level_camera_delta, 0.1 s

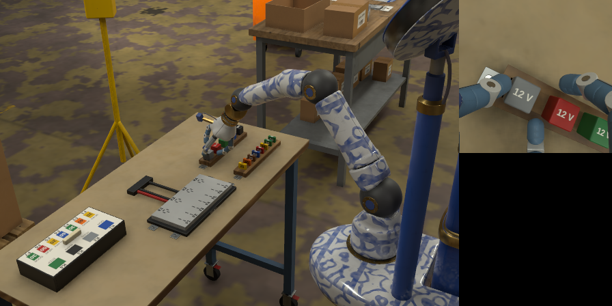R -99 973 1709, -45 85 27, 52 0 85, 52, tips 0 -34 147, 29 17 147, -29 17 147. Base. Camera 1023, -2 50 86, 100 3 0

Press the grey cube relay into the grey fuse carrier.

R500501500500500500491t500503499i495497500m505497500 B500500500
